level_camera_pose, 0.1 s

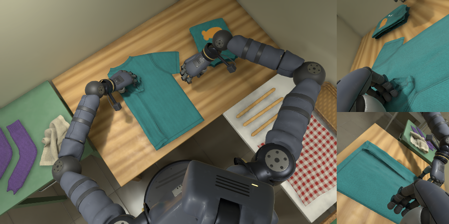R 112 1077 440, 0 100 0, -87 -1 -49, 29, tips 15 25 124, 21 69 126, 4 69 125, -13 70 122, -28 72 110. L -169 1170 433, 11 99 10, -73 15 -67, 30, tips 14 -24 124, 21 -69 126, 4 -70 125, -12 -70 122, -28 -72 109. Base. Camera 1990, 0 96 26, 100 0 0
R528769360500600500413499451029t500500500i500500500m500500500r500500500l500500500 L458792358511599510427515433030t500500500i500500500m500500500r500500500l500500500 B500500500

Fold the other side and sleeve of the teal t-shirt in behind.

R526770369500600500412500452029i501500499r500500499 L458793359509599509427513433042t501510500i500495500m500496500r500496500l500495500
